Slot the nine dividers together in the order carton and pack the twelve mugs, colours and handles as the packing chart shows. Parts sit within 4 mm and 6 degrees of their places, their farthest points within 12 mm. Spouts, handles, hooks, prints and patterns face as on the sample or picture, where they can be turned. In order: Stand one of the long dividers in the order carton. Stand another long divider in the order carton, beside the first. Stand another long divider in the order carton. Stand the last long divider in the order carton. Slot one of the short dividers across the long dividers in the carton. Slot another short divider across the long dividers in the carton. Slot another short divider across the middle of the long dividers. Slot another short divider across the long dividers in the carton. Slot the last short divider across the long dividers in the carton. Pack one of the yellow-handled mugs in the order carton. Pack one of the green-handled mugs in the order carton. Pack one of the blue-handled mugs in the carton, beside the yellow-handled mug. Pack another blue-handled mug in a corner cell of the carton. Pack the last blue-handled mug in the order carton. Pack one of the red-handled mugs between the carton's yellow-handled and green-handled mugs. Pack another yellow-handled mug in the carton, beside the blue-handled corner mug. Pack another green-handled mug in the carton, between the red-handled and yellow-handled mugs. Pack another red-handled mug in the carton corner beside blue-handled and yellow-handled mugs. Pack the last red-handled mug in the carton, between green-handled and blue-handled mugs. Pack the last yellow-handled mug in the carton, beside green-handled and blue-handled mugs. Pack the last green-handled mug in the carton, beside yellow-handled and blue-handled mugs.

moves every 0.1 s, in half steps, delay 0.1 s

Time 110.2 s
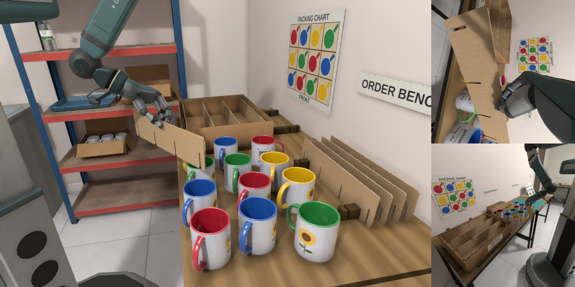C525 R458562406547577457569498572000t516540623i521552625m504552625e465445412

B431505431
R498498499 B430505429
B430505429
B430505428
B431505430
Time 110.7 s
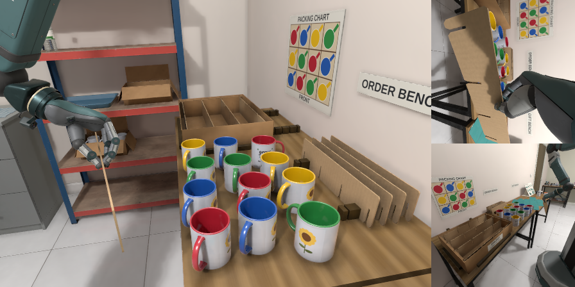C525 R439562357535577447585498553000t516540623i521552625m504552625e449445366

B433505432
B437505436
B440504440
B445504445
B451503450
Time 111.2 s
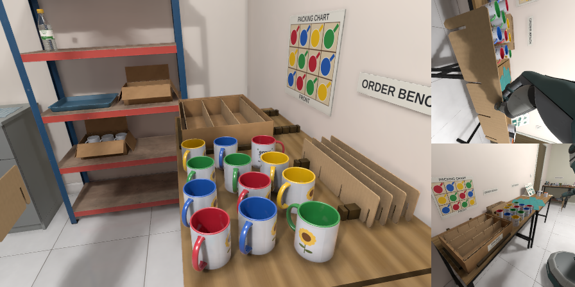C525 R406562314520577440595498530000t516540623i521552625m504552625e418445319

B457503457
B463502464
B470502472
B478501480
R502500501 B485501489
